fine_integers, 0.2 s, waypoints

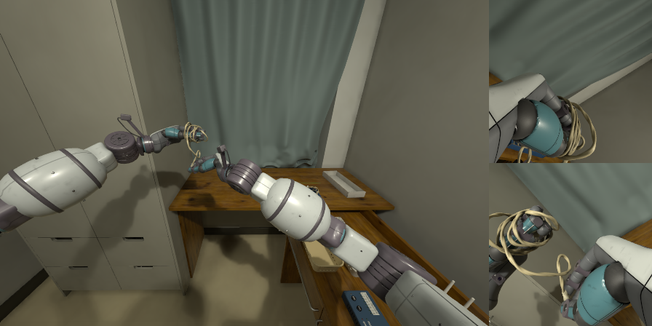R 757 197 505, 17 94 -29, 99 -17 2, 4, tips 22 44 153, 30 71 155, 6 67 154. L 790 171 628, -9 -100 0, -100 9 0, 0, tips 22 -53 153, 32 -65 156, 7 -55 151. Base. Head 0 23. Camera 179 0 769, 92 0 -39, 0 -100 0
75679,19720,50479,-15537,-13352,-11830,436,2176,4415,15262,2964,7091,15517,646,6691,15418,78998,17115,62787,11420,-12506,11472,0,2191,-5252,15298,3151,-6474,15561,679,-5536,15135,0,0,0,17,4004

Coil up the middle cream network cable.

75683,19744,50436,-15533,-13321,-11875,0,2490,5913,14762,2912,5853,15079,663,6252,15207,78985,17119,62794,11423,-12499,11446,22,2526,-8095,13990,2817,-4126,14572,645,-5164,14891,4,-18,-3,27,3976
